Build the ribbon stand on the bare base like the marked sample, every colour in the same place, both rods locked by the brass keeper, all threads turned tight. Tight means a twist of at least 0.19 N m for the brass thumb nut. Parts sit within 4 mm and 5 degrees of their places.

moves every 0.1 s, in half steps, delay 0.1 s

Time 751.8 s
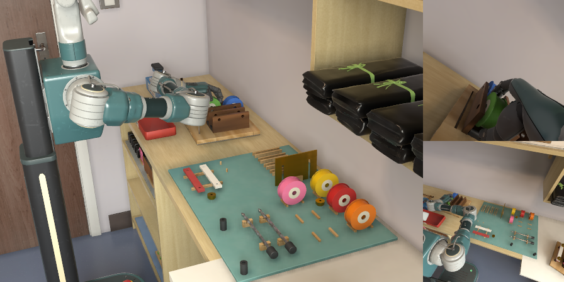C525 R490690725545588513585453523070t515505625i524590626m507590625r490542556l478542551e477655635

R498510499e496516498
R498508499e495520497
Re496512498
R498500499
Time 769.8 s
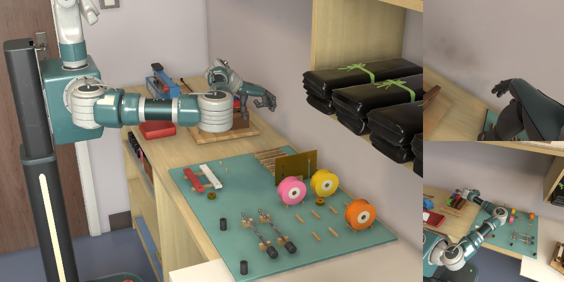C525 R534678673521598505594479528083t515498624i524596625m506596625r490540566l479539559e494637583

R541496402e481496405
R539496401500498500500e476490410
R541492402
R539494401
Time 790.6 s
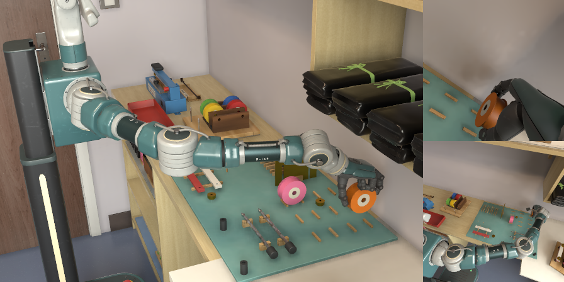C525 R585684541520598506593479532071t515505625i524590626m506591625r490541557l478541551e472639531

R425462545r499501499
R412484554500502500500
R405496559
R405500559
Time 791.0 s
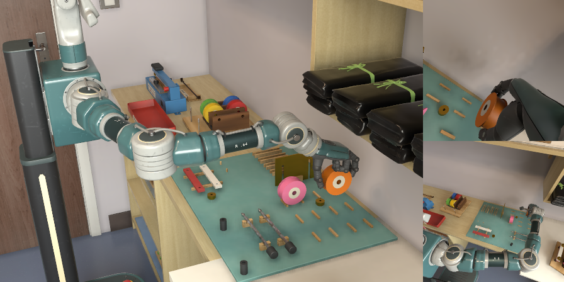C525 R569675552521598506593479531071t515504625i523590625m506591625r490542556l478542551e459635520

R407500560
R407500560
R408498561
R413498566501502503500
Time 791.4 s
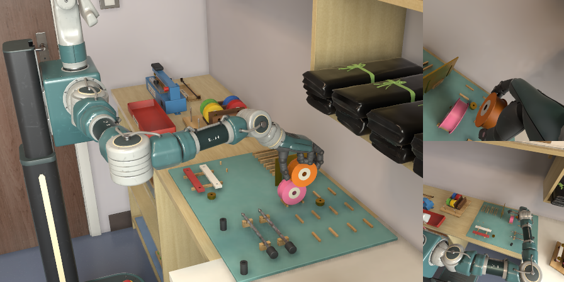C525 R549675564521598506593478531071t515504625i523590625m506591625r489542556l478542551e447634512

R420500574
R429500583500500500500
R442498592500500500500
R455498598
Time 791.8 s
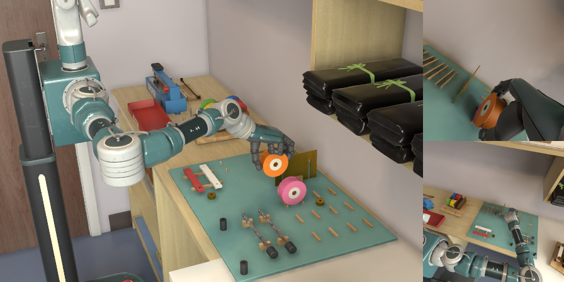C525 R534675578520598506593479530071t515504625i523590625m506591625r489542556l478542551e442633510

R468500603
R478500605500502500500e576504541
R486498607e583500553
R489496606
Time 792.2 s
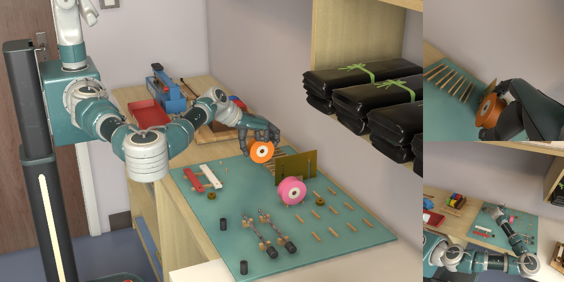C525 R527675603520598506593479529071t515504625i523590625m506591625r489542556l478542551e455635517

R489498606
R489498606500502500500
R489498606
R490498607e568502595
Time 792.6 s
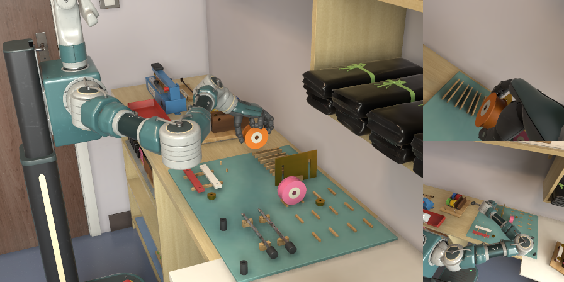C525 R525675627520598506594479528071t515504625i523590625m506591625r489542556l478542551e474636533

R490500607e560500598
R489498606e552500600
R489500606500502500500e545502601
R489498606t499511500i500495500r500501500e537502604
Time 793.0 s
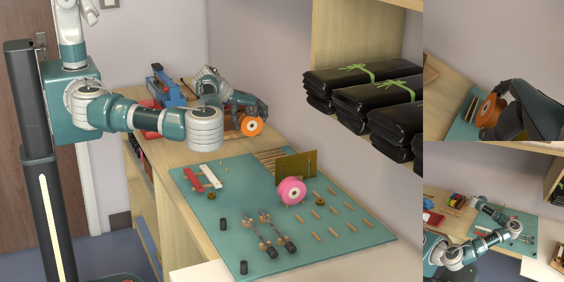C525 R523675650520598505594479528071t515504625i523590625m506591625r489542556l478542551e487636554

R488498608e529502607
R489500606e521502605
R489500606501502498500e513502607
R489496606501502498500e506496608
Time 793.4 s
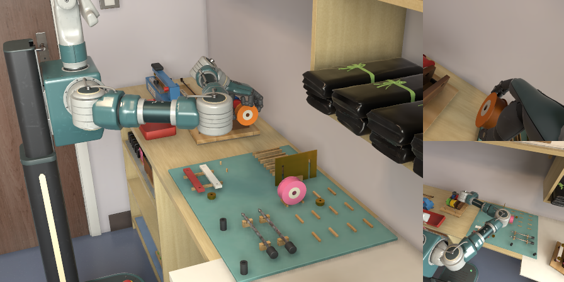C525 R521675673520598505594480527071t514505625i524590625m507591625r490543556l478542551e494637578

R489498606
R489500606
R490498603t501511500m499495500
R491500594500502500500e479498595
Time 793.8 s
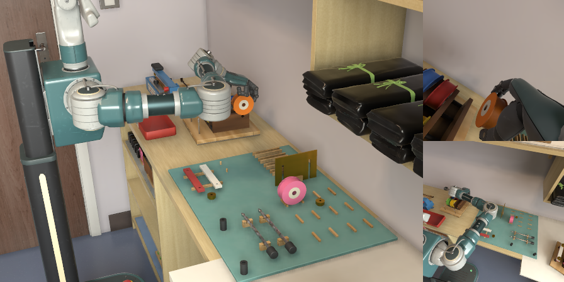C525 R519675694520598505594479526071t514505625i524590625m507591625r490543556l478542551e494636602

R492502568e482494567
R494506542
R496506516
hold
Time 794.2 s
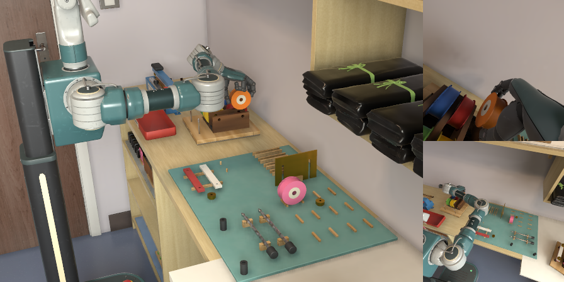C525 R518676710520598504595480525071t515505625i524591625m506591625r490543556l478542551e490636617

R498498499
hold
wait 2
R500500500
R501502498
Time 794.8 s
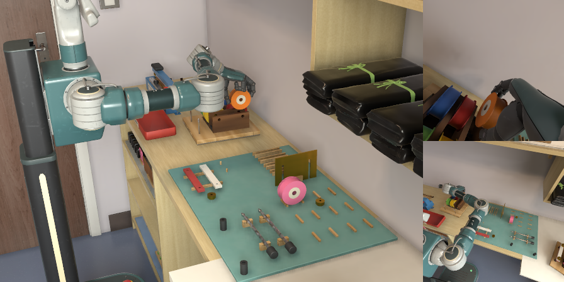C525 R518676710520598505595480525071t515505625i524591625m506591625r490543556l478542551e489636617

hold
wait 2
R497500501
R496502503501500498500
R496506503t502511500m500495500
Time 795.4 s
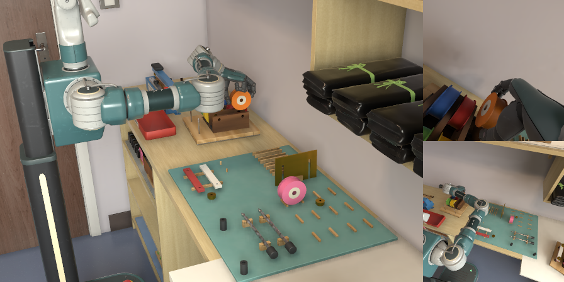C525 R518677710520598505595480525071t515505625i524591625m506591625r490543556l478542551e490636617

R497510501
R497510501502500501500
R497510501
R498510499
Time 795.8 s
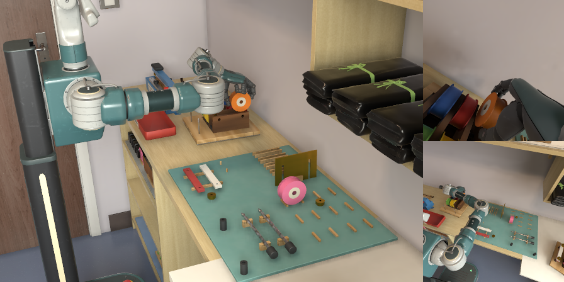C525 R518679710520598505594479525071t516505625i524591625m506591625r490543556l478542551e489638617

R498512499
R497510501
R497510501
R497510501t499511500
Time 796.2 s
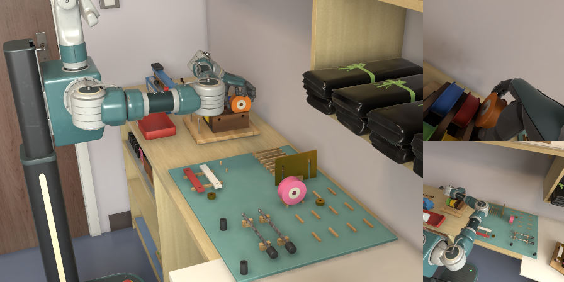C525 R518681710520598506595479525071t516505625i524591625m506591625r490543556l478542551e489639617

R498510499
R498510499
R498512499
R497512501
